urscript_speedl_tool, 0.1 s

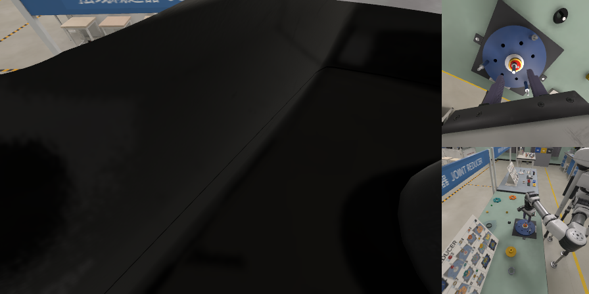R -103 498 338, 0 100 0, 66 1 75, 48. Base. Head -49 54. Camera 1413, 0 81 58, 100 0 0

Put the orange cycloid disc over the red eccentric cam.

speedl(in_tool([0.000, 0.000, 0.000, 0.00, 0.00, 0.00]), a=5)
rq_move(143)
set_base([0.000, -0.004, -0.03])
set_head([0.00, 0.00])
